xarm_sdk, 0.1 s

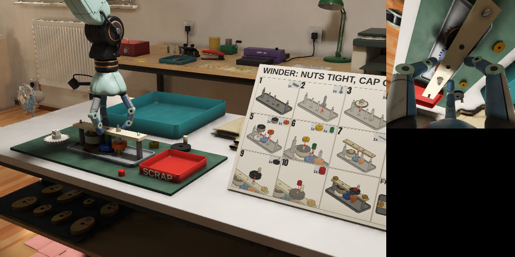R 497 -3 86, -1 0 -100, 100 0 -1, 59, tips 0 -38 147, 33 19 147, -33 19 147. Base. Camera -369 -826 460, 80 52 -31, 54 -84 -1
arm.set_servo_cartesian([496.9, -2.6, 85.9, -179.3, -0.1, 90.1])
arm.set_gripper_position(356)
arm.move_thumb(0.0, -37.7, 146.7)
arm.move_index(33.0, 18.9, 146.7)
arm.move_middle(-32.5, 18.6, 147.0)
base.move(0.0, 0.0, 0.0)

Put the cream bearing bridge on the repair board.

arm.set_servo_cartesian([497.3, -2.6, 78.6, -179.4, -0.1, 90.1])
arm.move_index(33.1, 19.0, 146.6)
arm.move_middle(-32.8, 18.7, 147.1)
